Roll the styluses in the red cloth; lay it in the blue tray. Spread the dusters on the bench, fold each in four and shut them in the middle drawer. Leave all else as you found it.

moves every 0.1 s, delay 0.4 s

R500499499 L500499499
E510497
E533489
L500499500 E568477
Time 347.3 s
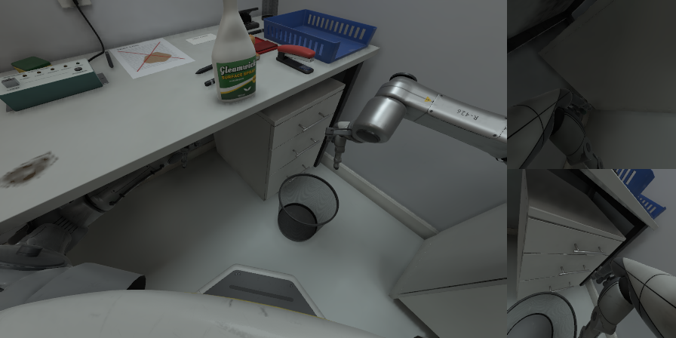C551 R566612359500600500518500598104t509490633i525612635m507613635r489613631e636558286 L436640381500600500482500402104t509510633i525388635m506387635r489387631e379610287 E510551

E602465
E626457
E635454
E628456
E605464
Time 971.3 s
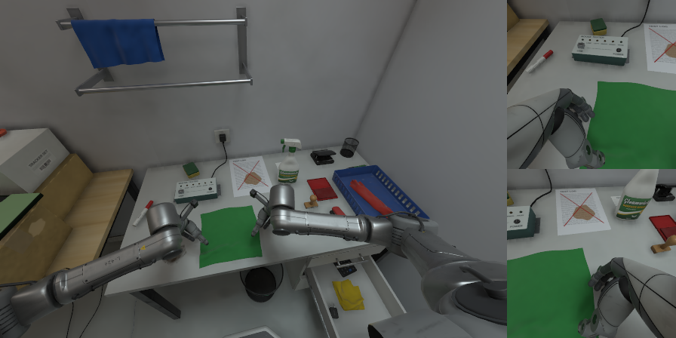C543 R503667345454582467533551580063t512511634i525590635m507590635r489591632e601612308 L450667335553584488561453436064t512489634i525410635m507409636r489409631e374610262 E489543

R494499505507484494500 L504498507504516508500
R493499505506484493500 L505498506504516508500
R493499504506484493500 L505499506503516508500
R493498504506483494500 L504499506503517508500
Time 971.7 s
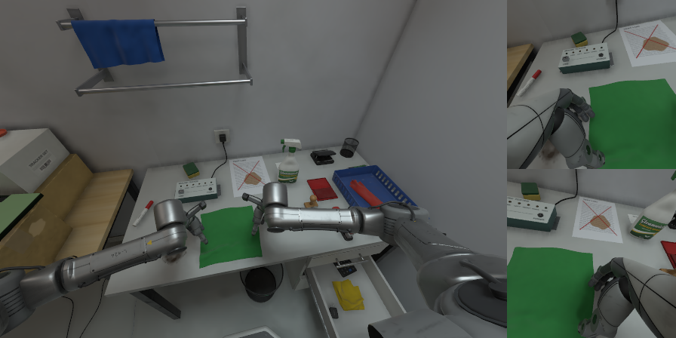C543 R501667347470589465516541590063t512511634i525590635m507590635r489591632e597609314 L451668338539590482549463421064t512489634i525410635m507409636r489409631e375606269 E489543

R494498504506483494500e491488513 L504498506503516508500
R495498504506484494500e491488513 L504498506504516508500
R495499504506484494500 L504499506504516508500
R494499504506485494500 L504499506503516507500e504490513
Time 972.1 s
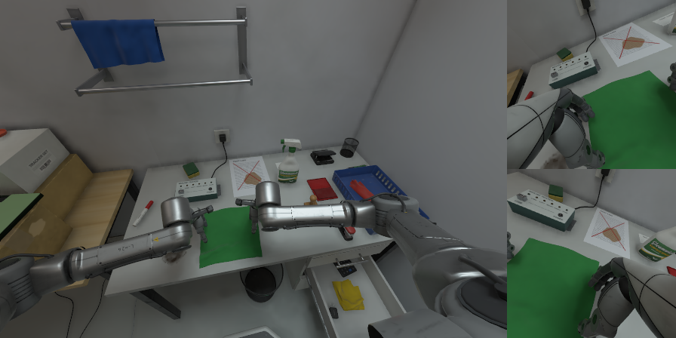C543 R499667349487594468498532595063t512511634i525590635m507590635r489591632e593605319 L452667341524595479533472410064t512489634i525410635m507409636r489409631e377603275 E489543

R496498502504490496500 L503499503502510505500e502492510
L501499500
hold
hold
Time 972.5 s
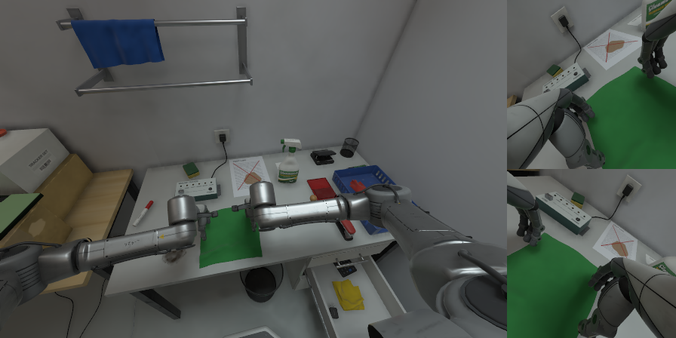C543 R497667351502597475478525594063t512511634i525590635m507590635r489591632e589601323 L453667343507598480514479403064t512489634i525410635m507409636r489409631e378600280 E489543

R501504499504500502500 L499503498504500500500
R502509498509501503500 L498508497507499500500
R503511496511501504500 L498511495509499500500
R503511496511501504500 L498511495510498501500
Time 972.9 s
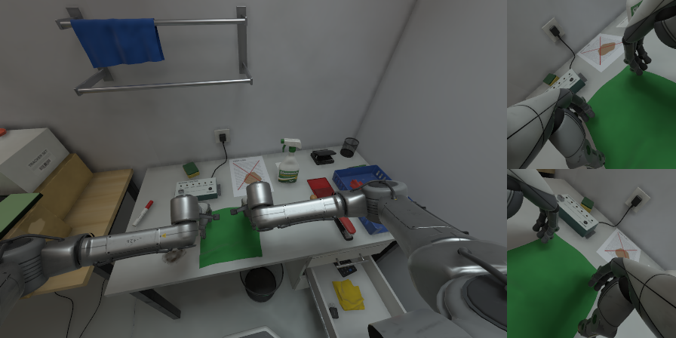C543 R496667352507597478471523593063t512511634i525590635m507590635r489591632e588600325 L453667344501598481506481402064t512489634i525410635m507409636r489409631e379598282 E489543

R503511497511501504500 L498510496510498501500
R503512497510501504500 L498510496509499500500
R502511498507501502500 L499511497
R501511498 L499511498502500500500
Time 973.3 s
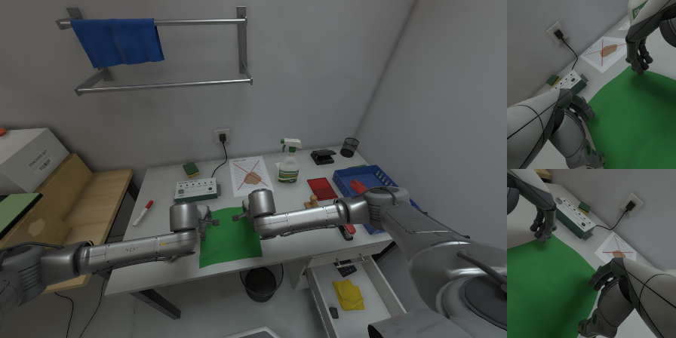C543 R497670352504599488471513595063t512511634i525590635m507590635r489591632e590604321 L453670344501599489507489401064t512489634i525410635m507409636r489409631e378602278 E489543

R500510499e497502499 L500510499
R500510500 L500510499
R500509500 L500510499
R500509498 L500509499
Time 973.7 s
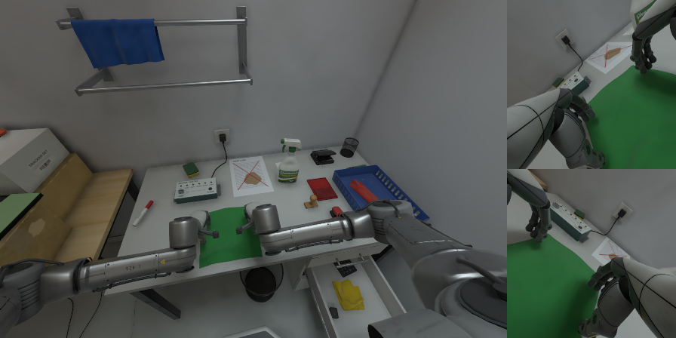C543 R497674352499600501472499596063t512511634i525590635m507590635r489591632e592610315 L452674343501600500509500400064t512489634i525410635m507409636r489409631e378607273 E489543

R501506499 L500505499
hold
hold
R500499499
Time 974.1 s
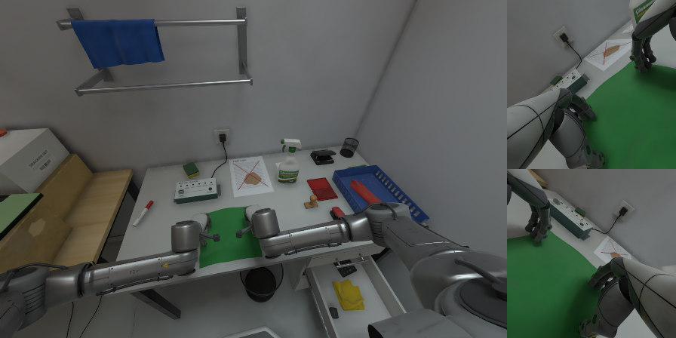C543 R497679352499600501472499596063t512511634i525590635m507590635r489591632e591611314 L452679343501600500509500400064t512489634i525410635m507409636r489409631e379610271 E489543

hold
R500500499 L500501499
R500502499
R500503499 L501502499
R500503499
R500503499 L500501499
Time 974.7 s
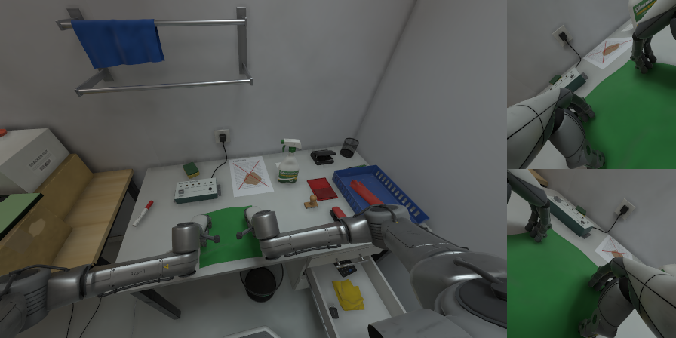C543 R497681352499600501472499596063t512511634i525590635m507590635r489591632e591612314 L452680343501600500509500400064t512489634i525410635m507409636r489409631e380610271 E489543

L500501500
L500501500
hold
hold
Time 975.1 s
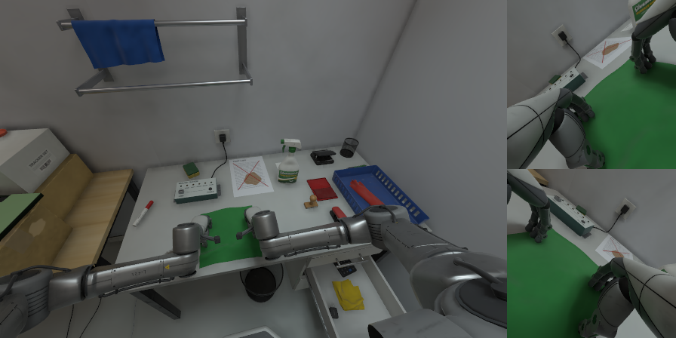C543 R497681353500600501472499596063t512511634i525590635m507590635r489591632e591613314 L452681343501600501509501400064t512489634i525410635m507409636r489409631e380611271 E489543

Rt501505500i500496500m500497500r500497500 L500501499t501497500i500504500m500504500r500503500
Rt501506500i500495500m500495500r500495500 Lt501495500i500505500m500505500r500505500
Ri500495500r500495500 L500502499i500505500r500505500
Ri500495500m500496500r500495500 Lt501495500i500505500m500505500r500505500
Rt501505500i500495500m500495500r500495500 Li500505500m500505500r500505500
Ri500495500r500495500 Lt501496500i500505500m500505500r500505500
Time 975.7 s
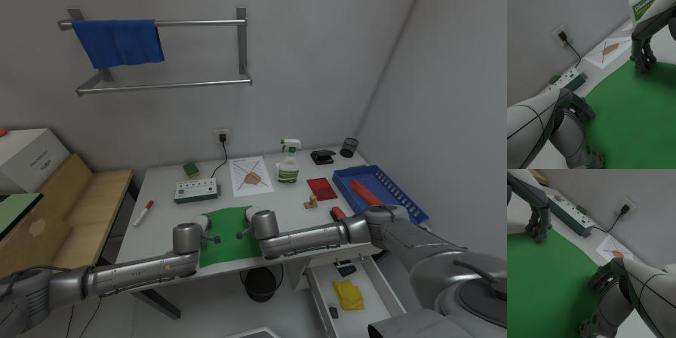C543 R497681353500600501472499596061t512511634i525589635m507589635r489590632e591613314 L452681344500600501509501400061t512489634i525411635m507411635r489410631e380611271 E489543

Rt501505500i500495500m500496500r500495500 Lt501496500i500505500m500505500r500505500
Rt501505500i500495500m500496500r500495500 Lt501495500i500505500m500505500r500505500
Rt501505500i500495500m500496500r500494500 Lt501495500i500505500m500505500r500505500
Rt501506500i500495500m500496500r500494500 Lt501495500i500505500m500505500r500505500
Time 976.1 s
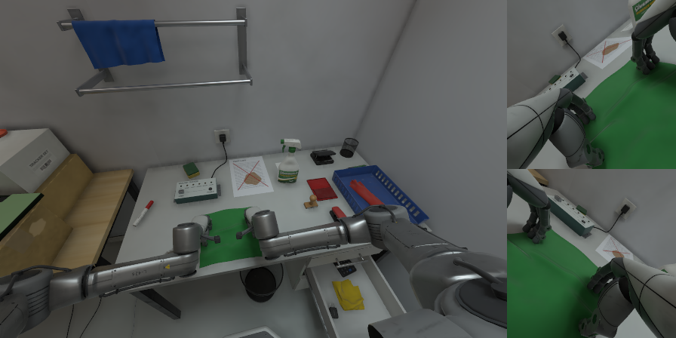C543 R497681353500600501472499596053t512513634i525583635m506583635r489583632e591613314 L452681344501600501509501400052t513485634i525417635m506417635r489417631e380611271 E489543

R501502499i500495500m500496500r500494500 Lt501495500i500505500m500505500r500505500
Rt501506500i500495500m500496500r500494500 Lt501495500i500505500m500505500r500505500
R501503499t501506500i500495500m500496500r500494500 Lt501495500i500505500m500505500r500505500
Rt501506500i500495500m500496500r500494500 Lt501494500i500506500m500505500r500505500
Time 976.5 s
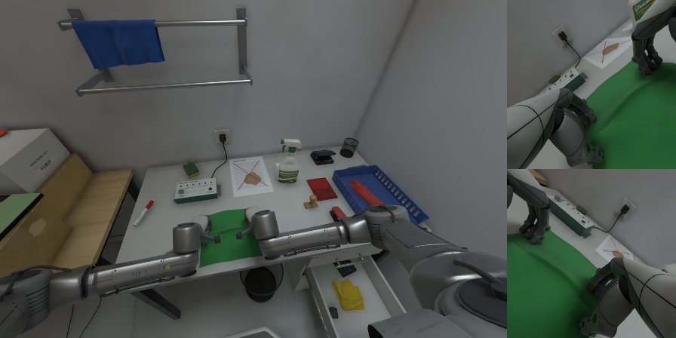C543 R497681353499600501472499596046t513515634i525578635m506578635r489576632e591613314 L452681344501600501509501400043t513482634i525422635m506423635r489423631e380611271 E489543

Rt501506500i500495500m500496500r500494500 Lt501494500i500506500m500505500r500505500
Rt501506500i500494500m500496500r500494500 Lt501494500i500506500m500505500r500505500
Rt501506500i500494500m500496500r500494500 Lt501494500i500506500m500505500r500505500
Rt501506500i500494499m500496500r500494500 Lt501494500i500506500m500505500r500505500
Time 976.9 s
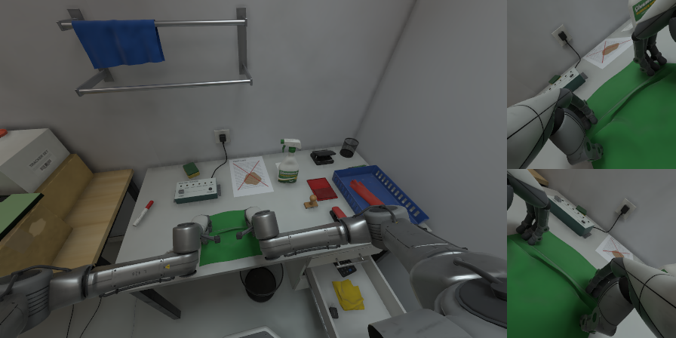C543 R497681353499600501472499596037t513519634i525572636m506573635r489569632e591613314 L452681344501600501509501400033t514477634i525427636m506429635r489429631e380611271 E489543

R501503499500500500500t501506500i500494499m500496500r500494500 Lt501494500i500506500m500505500r500506500
Rt501506500i500494500m500496500r500494500 Lt501494500i500507500m500505500r500506500
Rt501507500m500496500r500494500 L499502498t501494500i500507500m500505500r500506500
R501502500t501507500i500496500m500496500r500495499 Lt501494500i499507499m500505500r500506500
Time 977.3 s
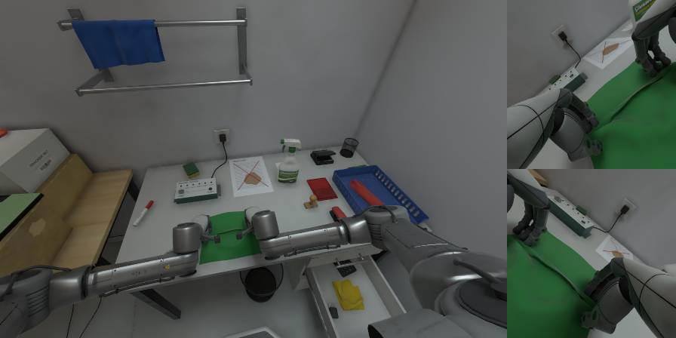C543 R497681353499600501472499596027t514524634i525566636m506568635r489561632e591613314 L452681344501600501509501400021t515472635i525434636m506435635r489436632e380611271 E489543

Rt501508500i500494500m500496500 Lt501494500i499508499m500505500r500506500
Rt501507500m500496500 L500502499t501494500i500507499m500505500
Rt501507500i499494499m500496500 Lt501493500i500505499m500505500
R501503500t501508499i499494498m500495500 Lt501491498i499504499m500502499
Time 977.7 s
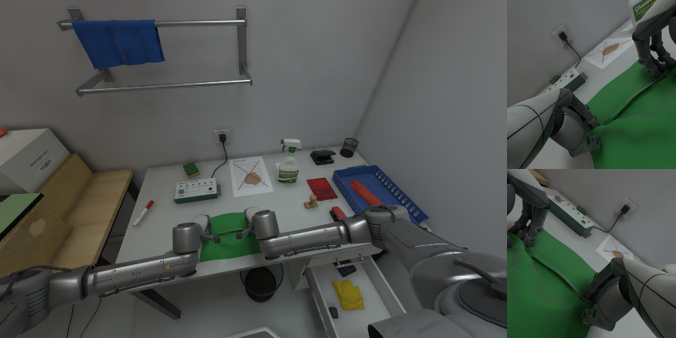C543 R497681353499600501472499596017t515528634i525560636m506563635r489554632e591613314 L452681344501600501509501400007t516465635i525442636m506441635r489443632e380611271 E489543

Rt501504499m500495500 Lt503478493i497510496m499507497
Rm500495500 Lt504467487i495516493m499510495
Ri500498500m500495500 Lt504465484i494518491m499512494
Rt501514497i499496499m500498499 Lt504465485
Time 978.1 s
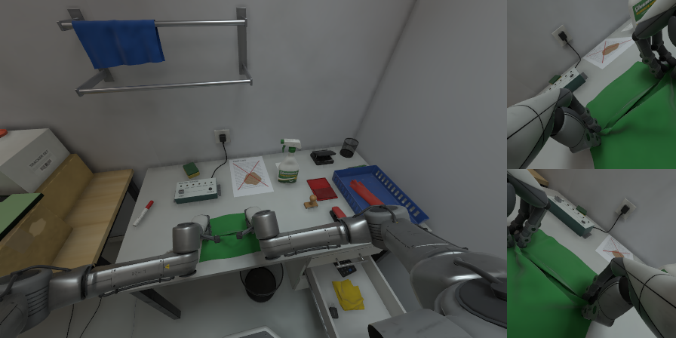C543 R497681353499600501472499596008t516533635i525555636m506558635r489552631e591613314 L452681344501600501509500400001t516463636i526447635m507445636r489448632e380611272 E489543

Rt503525492i497491496m500496497 Lt504466485i494517492
Rt504534487i495485493m499494496 L499503499t504466485
Rt504533486m499492495 Lt504466485
Rt504532486 Lt504466485
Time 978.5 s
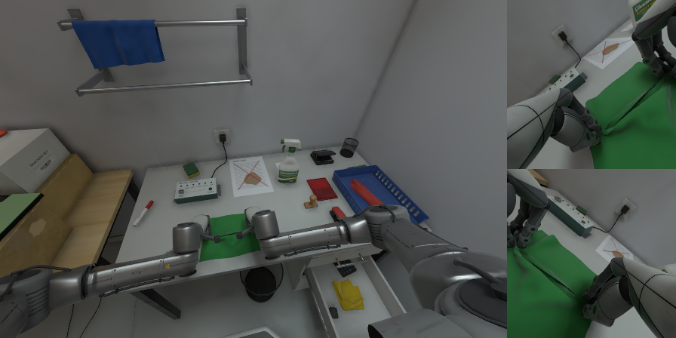C543 R497681353499600501472499596002t516534635i525552635m506553635r489552631e591613314 L452681344501600501509500400000t517461635i527448635m506445636r489448632e380611271 E489543

Rt504532486m500490495 Lt504466485
Rt504532486 Lt504466485
Rt504532486 Lt504466485
Rt504532486i492485493 Lt504466485
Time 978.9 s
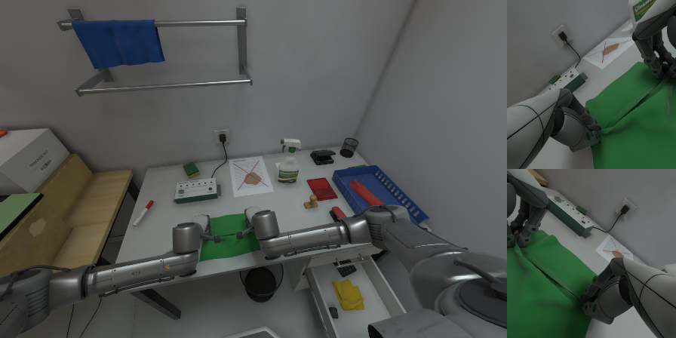C543 R497681353499600501472499596000t516538634i528552635m506555635r489552631e591613314 L452681344501600501509501400000t517461635i525447635m506446636r489448632e380611272 E489543

Rt504532486 Lt504466485
R501500499t504532487 L499501499t504466485
R501495499t504532486i493484492 L499496499500499501500t504466485
R501490500t504532486m497489495 L499491499t504466485
R501486500t504532486i493483492 L500487499t504466485
R501485499499500500500t504532487 L500486499t504466485
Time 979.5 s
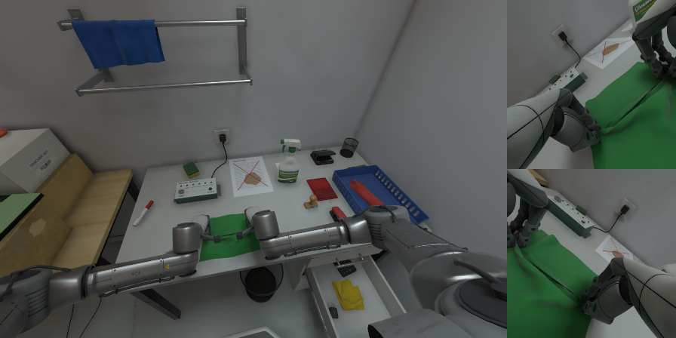C543 R497681353499600501472499596000t517538634i527552635m508555635r489552631e591613314 L452681344501600501508501400000t517461635i525447635m506446636r489448632e380611271 E489543

R501486499499500499500t504532486 L500486499t504466485
R500485501t504532486 L500486501500499501500t504467485i495519491
R499484503501500500500t504533486m500488494 L499484503501499501500t504467485
R499483505502500501500t504533486e501491507 L499483505502500500500t504467485e497491507
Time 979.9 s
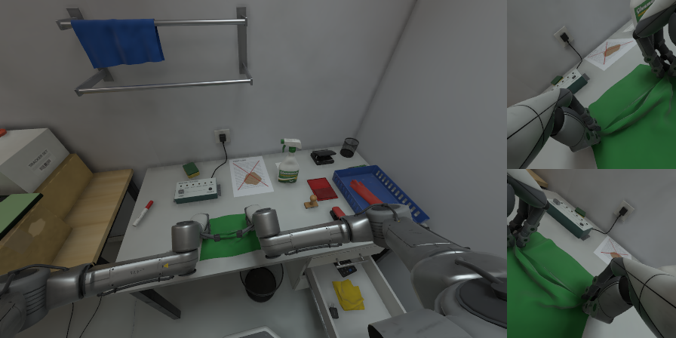C543 R498677352499600501472499596000t517539634i527553635m506555636r489552631e592611314 L452678343500600501509501400000t517460635i525447636m506446636r489448632e380610271 E489543

R500483505503500501500t504533486 L498482505502500500500t504467485
R500482505503500500500t504533486 L499482505502500500500t504467485
R500482505503500500500t504533486 L499482505502500501500t504467485
R500482505t504533486 L499483505503501501500t504467485
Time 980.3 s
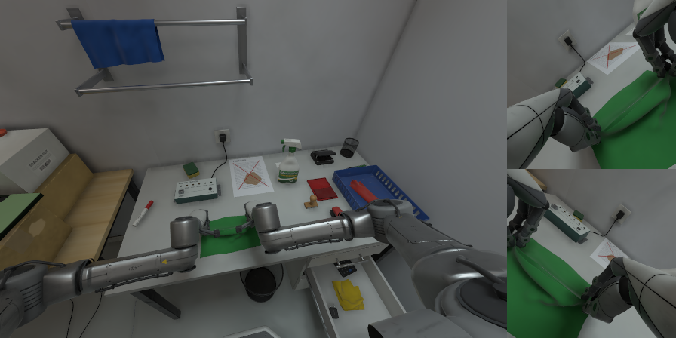C543 R497671353499600501472499596000t517539635i527553635m507555636r489552631e592609316 L451672344499600502510502401000t517460635i525447635m506446636r489448632e379608272 E489543

R500483505502500501500t504533486 L499483505t504467485
R500483505502500501500t504533486 L499482505503500500500t504467485
R500483505503500501500t504533486 L499482505t504467485
R499484507503500501500t504533486e500492506 L498485506503500500500t504467485e498492505
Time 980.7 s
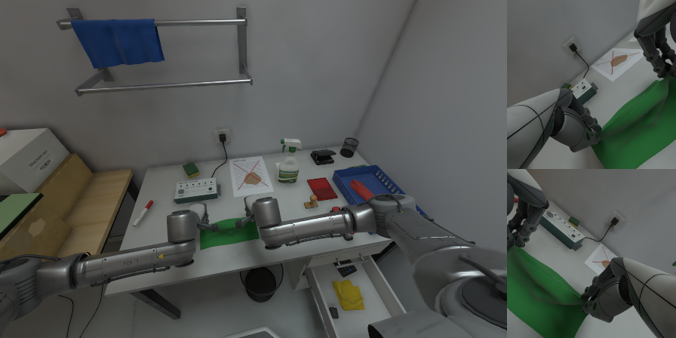C543 R497664356499600505472495596000t517539635i527553635m507555637r489552631e593606318 L451665347499600505510505401000t517460635i525447635m506446636r489448632e377605274 E489543

R499488510504500501500t504533486e499493505 L498488510504500501500t504467485
R499491512505500501500t504533486e498496504 L498491512505500501500t504467485
R499493513506500501500t504533485e498498502 L498493513506500500500t504467485
R498492514506500501500t504533485 L497493513506500500500t504467485
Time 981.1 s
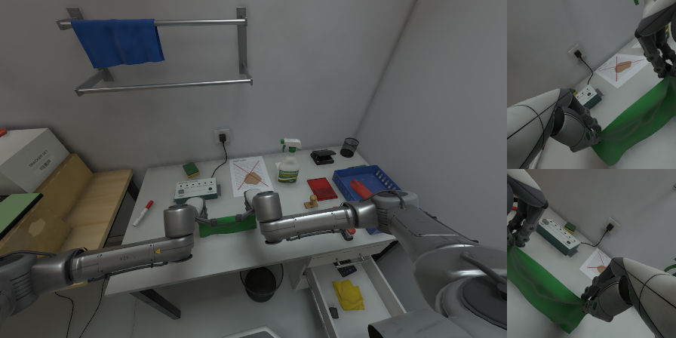C543 R497658358497600508472491596000t517539635i527553635m507556637r489552631e594604319 L450658350499600508510508401000t517460635i525447635m506446636r489448632e376602275 E489543

R498492513506500502500t504533485 L497492513506500501500t504467485
R498493513505500502500t504533485 L497492513506500501500t504467485
R499493513505500502500t504533485 L497492514506500500500t504467485
R499494510505500501500t504533485 L498494510505500500500t504467485
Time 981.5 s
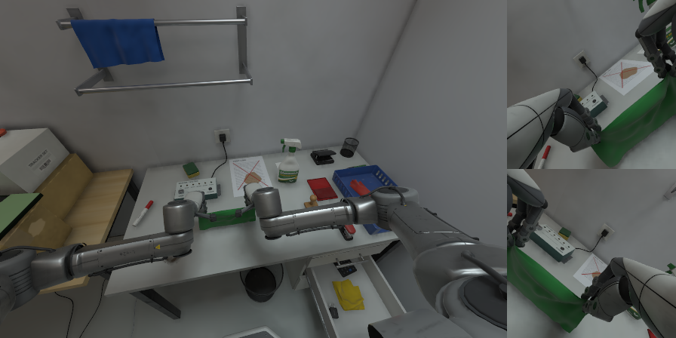C543 R496654364496599515472485595000t517539635i527553635m507556637r489552631e594602321 L449655355498599515510515402000t517460635i525447635m506446636r489448632e376601277 E489543

R500497505t504533485 L499497504t504467485
Rt504533485 Lt504467485
Rt504533485 Lt504467485
Rt504533485 Lt504467485
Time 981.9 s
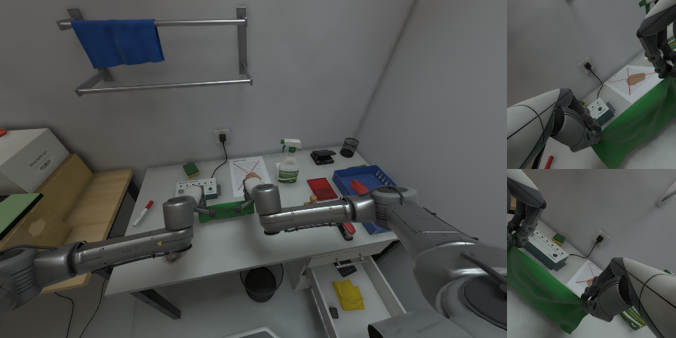C543 R495651370494597522473477594000t517539635i527553636m507556637r489552631e593601321 L448652361498597523510523403000t517460635i525447635m506446636r489448632e377601277 E489543

Rt504533485 Lt504467485
Rt504533485 Lt504467485
Rt504533485 Lt504467485
Rt504533485 Lt504467485
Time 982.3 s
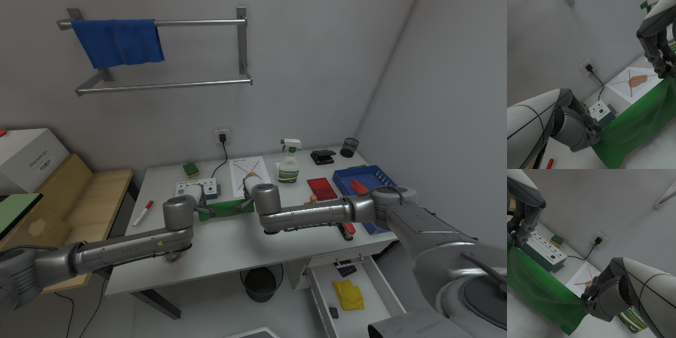C543 R495651371493597523473476593000t517539635i527553636m507556637r489552631e593602321 L448651362497597524510524403000t517460635i525447635m506446636r489448632e377601277 E489543

Rt504533485 Lt504467485
Rt504533485 Lt504467485
Rt504533485 Lt504467485
Rt504533485 Lt504467485
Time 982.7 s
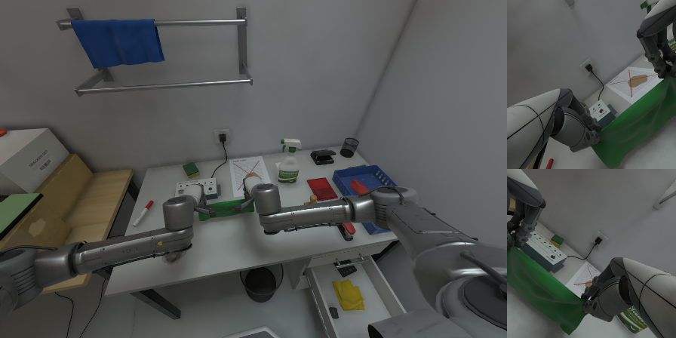C543 R495651371493597523473476593000t517539635i527553636m507556637r489552631e593602321 L448651362497597524510524403000t517460635i525447635m506446636r489448632e377601277 E489543

Rt504533485 Lt504467485
Rt504533485 Lt504467485
Rt504533485 Lt504467485
Rt504533485 Lt504467485
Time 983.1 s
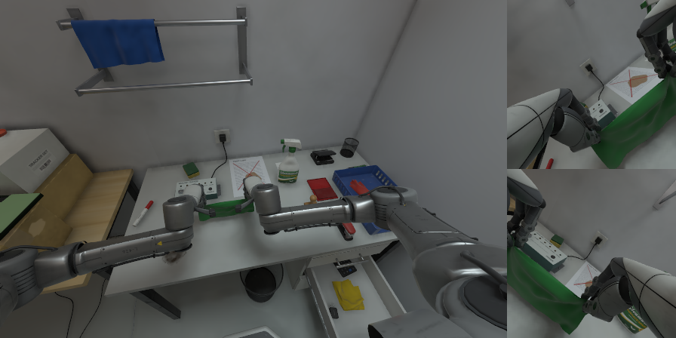C543 R495651371493597523473476593000t517539635i527553636m507556637r489552631e593602321 L448651362497597524510524403000t517460635i525447635m506446636r489448632e377601277 E489543

Rt504533485 Lt504467485
Rt504533485 Lt504467485
Rt504533485 Lt504467485
R500499500t504533485 L500499500t504467485
R499500506502500501500t504533485 L498500506503500501500t504467485
R498501513505500502500t504533485 L497501514505500501500t504467485
R497502518507500502500t504533485e496503501 L496502518507500501500t504467485e504503503
R497502518508500502500t504533485e495503501 L496502518508501500500t504467485e504503502
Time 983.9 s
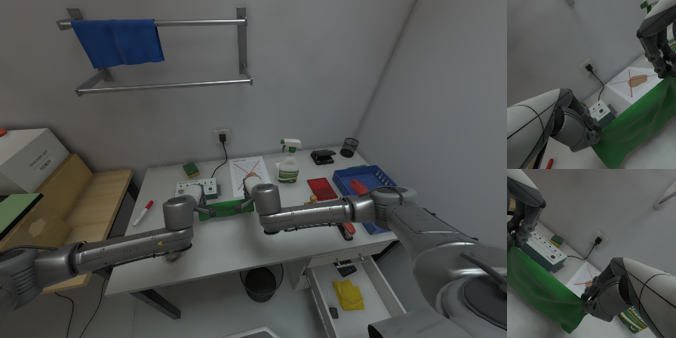C543 R495651371493597523473476593000t517539635i527553636m507556637r489552631e593602321 L448651362497597524510524403000t517460635i525447635m506446636r489448632e377601277 E489543

R499506508507500502500t504533485 L498506507507501500500t504467485
R501510494506500502500t504533485 L501510495506500500500t504467485
R503513486505500502500t504533485 L503512486506500501500t504467485
R503513485505500502500t504533485 L503513485505500501500t504467485
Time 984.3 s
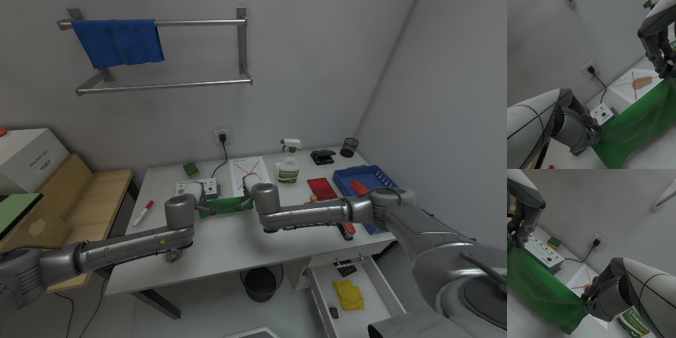C543 R494652376492596528474470592000t517539635i527553636m507556637r489552631e592602321 L447652367496595530509530405000t517460635i526447636m506446636r489448632e378602278 E489543

R503511484504500501500t504533485 L503512483504500500500t504467485
R504509482504500501500t504533485 L503509482503500500500t504467485
R504507479t504533485e505508490 L503507479503500500500t504467485e499508488
R504507478502499501500t504533485e505507491 L503507478503500500500t504467485e499507489
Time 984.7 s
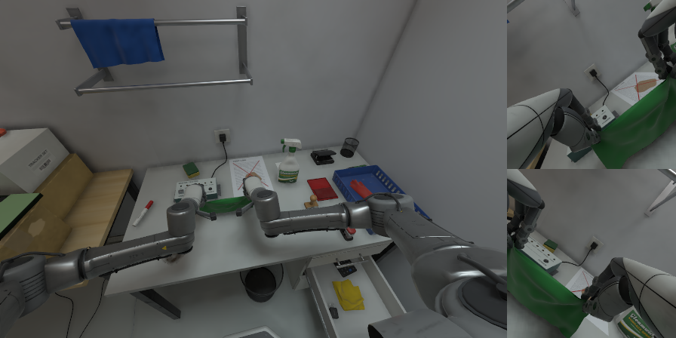C543 R494655376490593536475462589000t517539635i527553636m507556637r489552631e592607318 L447655367496592538509538408000t517460635i526447636m506446636r489448632e379606275 E489543

R504507479503499500500t504533485e505507490 L504507478503500500500t504467485
R505508480503500500500t504533485e504509488 L504508479502500500500t504467485
R504508480t504533485e503509489 L504508481502500500500t504467485
R504509481501500501500t504533485e503509489 L503509481t504467485
